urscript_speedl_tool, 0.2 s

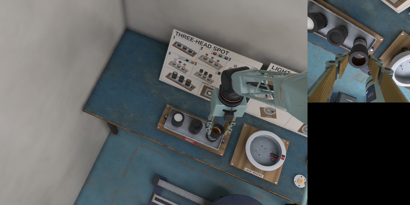R 287 1252 307, -1 96 -27, 100 0 -3, 57. Base. Camera 1412, 1 95 32, 100 -1 0

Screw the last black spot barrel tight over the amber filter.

speedl(in_tool([0.016, 0.006, 0.059, 0.00, 0.00, 0.00]), a=5)
rq_move(187)
set_base([0.000, 0.000, 0.00])
